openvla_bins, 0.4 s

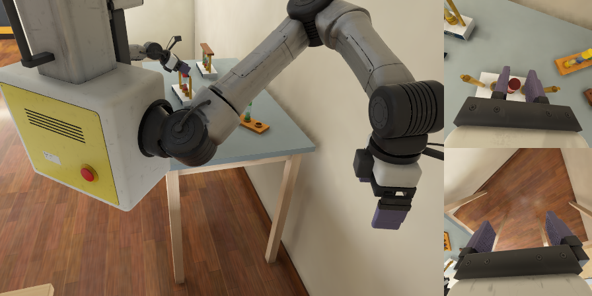R 267 84 503, 10 79 61, -17 61 -77, 94. L -171 -371 1374, 74 28 61, 39 55 -74, 31. Base. Camera 658, 5 -81 -58

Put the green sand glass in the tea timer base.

128 128 128 128 128 128 255 177 149 92 128 127 127 113 128 128 128
